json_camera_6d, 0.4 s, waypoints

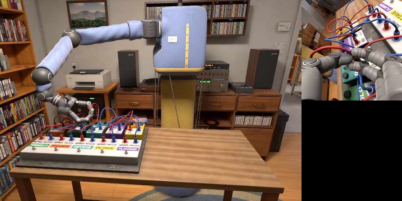R -325 88 1001, 88 45 18, -27 76 -59, 0, tips 0 -9 158, 15 9 161, -15 0 158. Base. Camera 537, -1 -95 -33
{"arm": {"position": [-0.325, 0.088, 1.001], "rotation": [0.398, -0.474, -0.786, -0.267, 0.760, -0.593], "gripper": 0.000, "thumb": [0.000, -0.009, 0.158], "index": [0.015, 0.009, 0.161], "middle": [-0.015, 0.000, 0.158]}, "base": [0.000, 0.000, 0.000]}

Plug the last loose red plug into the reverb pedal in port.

{"arm": {"position": [-0.324, 0.095, 1.004], "rotation": [0.401, -0.473, -0.785, -0.267, 0.759, -0.594], "gripper": 0.000, "thumb": [0.000, -0.003, 0.155], "index": [0.015, -0.001, 0.157], "middle": [-0.015, -0.001, 0.157]}, "base": [0.000, 0.000, 0.000]}
